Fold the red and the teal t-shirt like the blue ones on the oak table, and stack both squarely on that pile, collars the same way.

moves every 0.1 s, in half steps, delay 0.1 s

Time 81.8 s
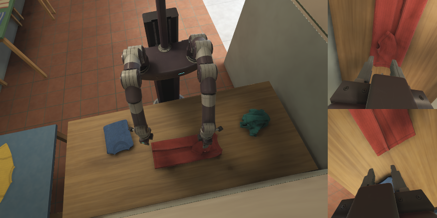C564 R450777326499600500481500402043e449664368 L540777320502599490484510598046e538675380

B526500443
B529500436
L500498503 B531500433
B530499434
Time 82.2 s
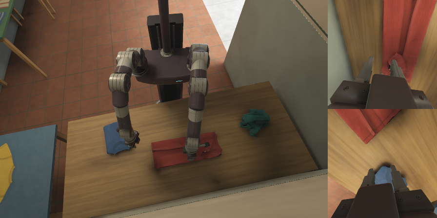C564 R431777323500600500466500406043e435664365 L519777302500600490500510600046e526675362

B528499438
B524500446
B518500459
B512500474
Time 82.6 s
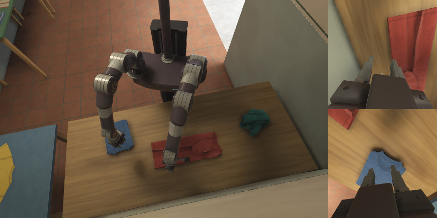C564 R405778324500600500448500415043e420664364 L487778286499600491520510598046e508675344

B505500489
hold
hold
hold
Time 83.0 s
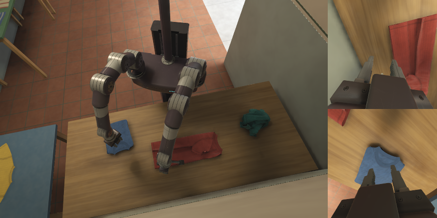C564 R401777325500600500445500416043e416664364 L482777284498600490523510597046e503674340

hold
hold
hold
hold
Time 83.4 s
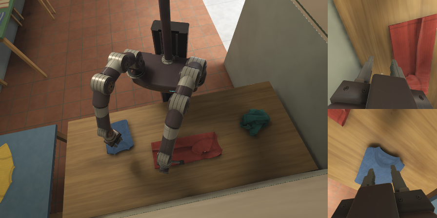C564 R402777324500600500445500416043e416664364 L482777284498600490523510597046e503675340

hold
R514504504500506500500 L498504504500486500500
R528510506499512498500 L494510505501472502500
R533512507497512500500 L492512506501468502500
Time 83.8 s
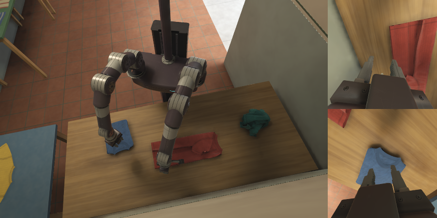C564 R403778325500600500444500417043e416664364 L482778284499600490519510598046e503675340

R533510507497512500500 L492510506501468502500
R532510508499512498500 L492510506501468502500
R532510508499512498500 L492510506501468502500
R533510509499514498500 L492510506501468502500
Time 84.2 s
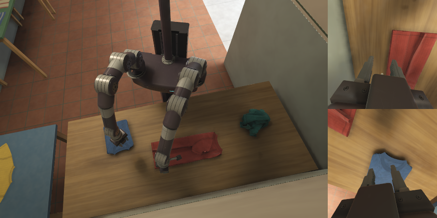C564 R411781326501600499435499424043e420665363 L480781285500600491491508599046e501678340

R532510508498514497500 L492510506501468502500
R532510508498512497500 L492510506501470502500
R531512506497512500500 L492510506501470502500
R532512508497512500500 L492510506500468503500
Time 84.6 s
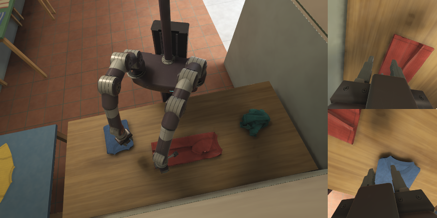C564 R418784327502600497427499431043e424665362 L478784286501600493467507594046e499681340

R532510508499512498500 L492512506501468502500
R533510507499514498500 L492512506501468502500
R532510508499514498503 L492510506501468502500
R532510508497512500500 L491512507501468502500
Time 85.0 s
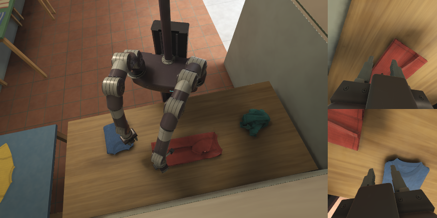C564 R425787328502600495421499439045e428667361 L476787287502600494444506583046e498684340

R532510508497512500500 L491512507501468502500
R532512508498512497500 L492510506501468502500
R531512506498512497500 L492510506501470502500
R531510506499512498500 L489510506500470503500
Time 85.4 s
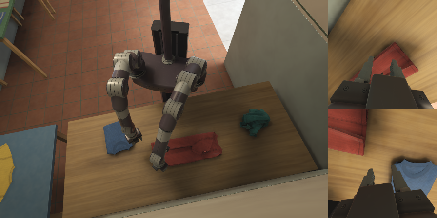C564 R432790329503600493415499447046e433668361 L474790288502600495425505566046e496687340

R532510508499514498500 L491510507500468503500
R533510507497514500500 L493510508501468502500
R532510508497512500500 L492510506501468502500
R531510506499512498500 L491510505501468502500
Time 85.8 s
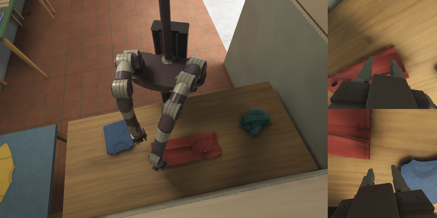C564 R439792330502600492410498456046e438670360 L472792289502600496411503546046e495690340

R531512506499512498500 L492512506501468502500
R531510506498512497500 L491510507501470502500
R532510508498512497500 L491510507501470502500
R532510505497512500500 L491510507501468502500
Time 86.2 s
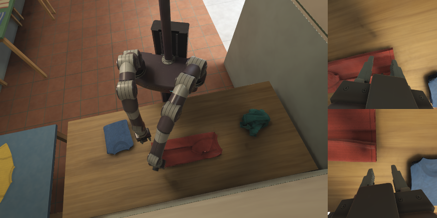C564 R446795331503599490407499465046e443672359 L469795290502600498403502523046e494693340

R532510508497512500500 L492510506501468502500
R531510506499514498500 L491510505500468503500
R532510505499514498500 L491510505500468503500
R533512507499512498500 L491512507501470502500
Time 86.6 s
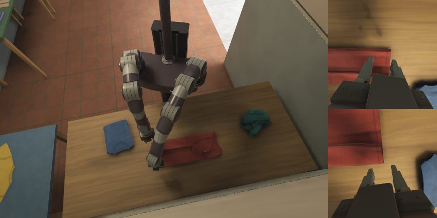C564 R452798332503599489404499473046e448674359 L468798291501600499400501501046e493696340

R529512505497512500500 L492512506501472502500
R520520499 L494522505501482502500
R508530494500502500500 L498534504
R502534490 L500540503
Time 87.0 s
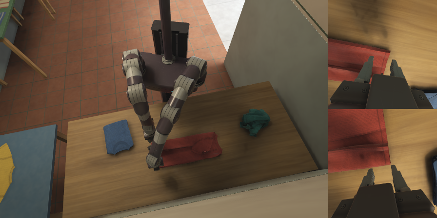C564 R458802333502599487402500481046e454677357 L466802292500600500402500481046e492701340

R501534492 L500540503
R502536493 L499538506
R502532493 L501534504
R502518496 L501522504
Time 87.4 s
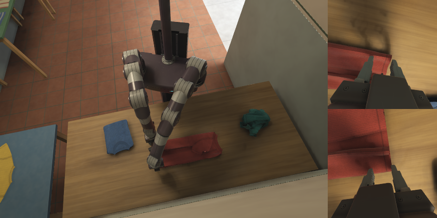C564 R458811330503599488402500481046e454685355 L466812292500600501402500481046e492711341

hold
hold
hold
hold
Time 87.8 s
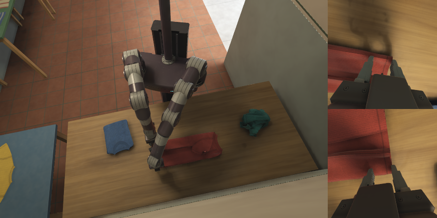C564 R459812330503599488402500481046e454688354 L466814293500600500402500481046e493714341

hold
R502502503 L501502502
R502506503 L502506503
R502508503 L505508506
R504508505 L505508506
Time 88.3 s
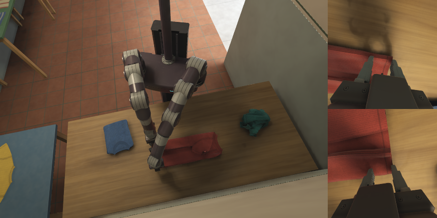C564 R459813330503599488402500481046e455689354 L466815293500600500402500481046e493715341

R504508505 L504506505
R504508502 L504506505
hold
hold
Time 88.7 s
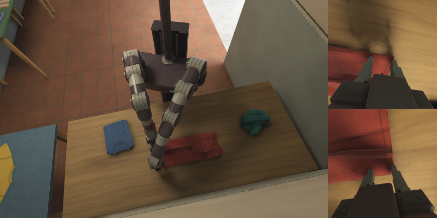C564 R460815330502599488402500481046e455691354 L467817293500600500402500481046e493716342

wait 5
R500500503 L501500504
L501502504
hold
hold
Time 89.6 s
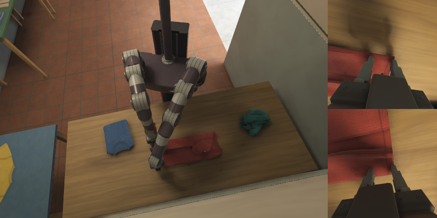C564 R460816330502599487402500481046e455691354 L467817293500600500402500481046e493717342

R502500503500500500494 L502498503500500500494
R505500503500500500490 L505498503500500500490
R507500502500500500490 L508498504
R505500503500500500492 L508498504500500500492
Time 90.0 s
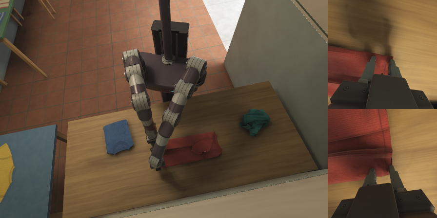C564 R460816330503599487402500481037e456691354 L467817294500600500402500481036e493717341

R505498503 L507498502
R507498502500500500492 L505500503500500500494
R507500502 L507500505
R505500503500500500494 L508498504499500498494
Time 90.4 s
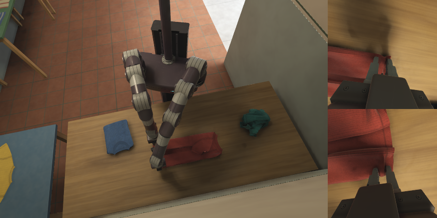C564 R461816331503599488402500481022e457691354 L468817294500600500402500481022e494716341

R505498503 L508498504
R507498502500500500494 L505498503500500500493
R507500502 L505498503
R505500503500500500497 L505498503500500500497
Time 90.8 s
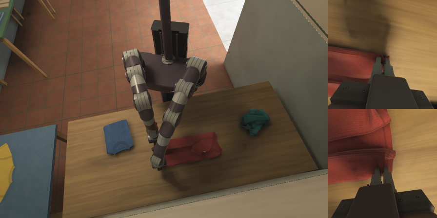C564 R463816331503599488402500481011e458691354 L470817294500600500402500481010e494714341

R505498503 L507500505
R505500503500500500497 L507498505
L504498502
hold
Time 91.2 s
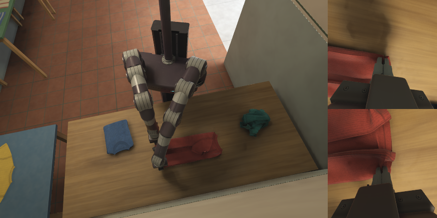C564 R464816331503599488402500481005e459691354 L471818294500600500402500481005e495713340

hold
hold
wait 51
R504486502 L505486503
R508474504 L508472504
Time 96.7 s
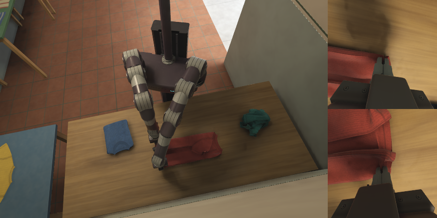C564 R464815331503599488402500481005e459691354 L471817294500600500402500481005e495713340

R509468505 L510466502
R508468507 L511466504
R508468507 L511466504
R508468507 L510466502
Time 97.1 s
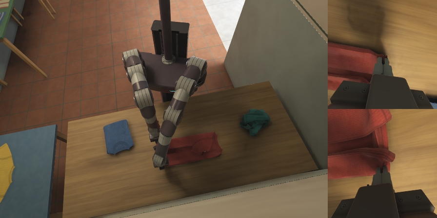C564 R466809332503599487402501481005e460685355 L474810295500600500402500481005e496705339

R508468507 L508466504
R505472506 L508470504
R502482506 L505480503
hold
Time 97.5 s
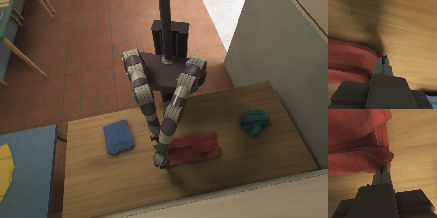C564 R468802332503599487402501481005e462678356 L476804295500600500402500481005e497697339

hold
hold
hold
hold
R500498503498500501500 B498503500
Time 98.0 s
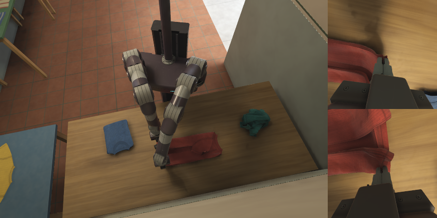C564 R468802332503599487402501481005e462678356 L475804295500600500402500481005e497696339

B494513500
B489527500
B484539500
B480547500
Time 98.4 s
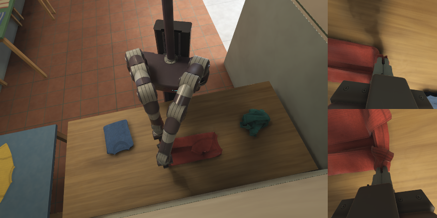C564 R476802334504599487402501481005e468678358 L483804296501600500402501481005e503696340

B477552500
B478551500
B481545500
B484536500
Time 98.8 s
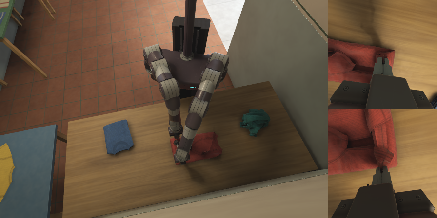C564 R499802338503599487402500481005e492678362 L506803300500600500402500481005e526696345

B489524500
B496510500
hold
hold
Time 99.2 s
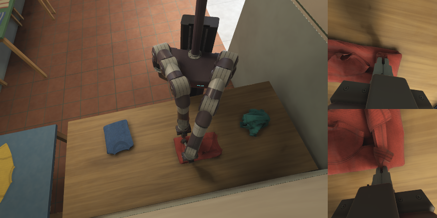C564 R511802340503599487402500481005e503678364 L518803303499600500402499481005e538697347

hold
hold
hold
hold
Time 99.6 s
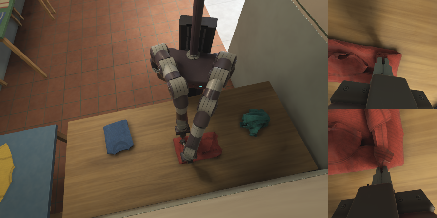C564 R510802340503599487402501481005e503678364 L517804302500600500402500481005e538696347

hold
hold
hold
hold
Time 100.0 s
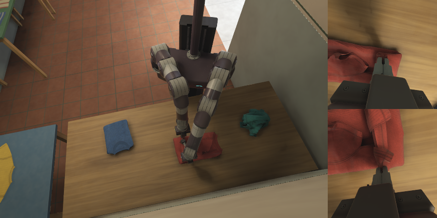C564 R510802340503599487402501481005e503678364 L517804302500600500402500481005e538696347

R518486506500500497500 L518486506
R532474508501500494500 L533474507
R536470512501498494500 L539468507
R537470511502498493500 L539468507503500500500
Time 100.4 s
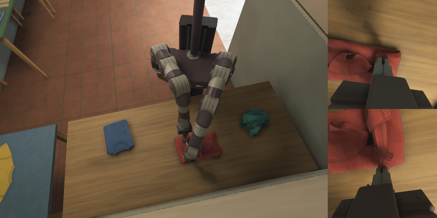C564 R514799340505599487402502481005e505675366 L522800303500600500402500481005e540692346

R536470510501500492500 L536470507
R536472507501500492500 L539474507
R540484509 L543482509
R547494511501500494500 L549492510502498499500
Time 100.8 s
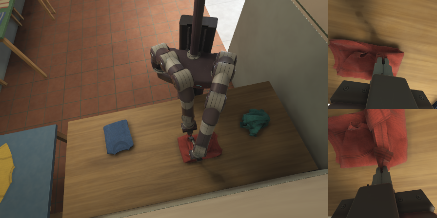C564 R523793342510599488402507481005e508670369 L530794304499600501402499481005e545684346

R553498512501500494500 L552498510
R553498509501498494500 L552498510
R552498510501498494500 L552498510
R549498510501500494500 L549500510502500499500
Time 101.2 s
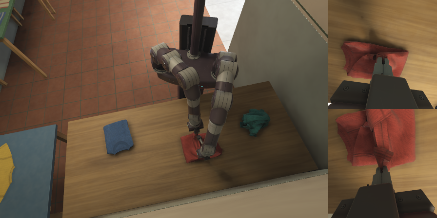C564 R533793344513599489403510480005e515671372 L540794306499600502402500481005e552681345

R542508510501500494500 L542510510
R535520508 L536520510
R533524507 L532524508
R532524508 L532524508
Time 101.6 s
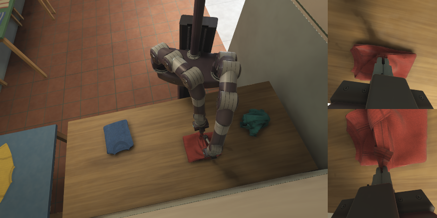C564 R543795345516598489403513480005e520674374 L550797307499600503402500481005e558681344

R532524508 L532524508
R532524508500500497500 L530524509
R526522507 L526524507
R519522505 L521524507
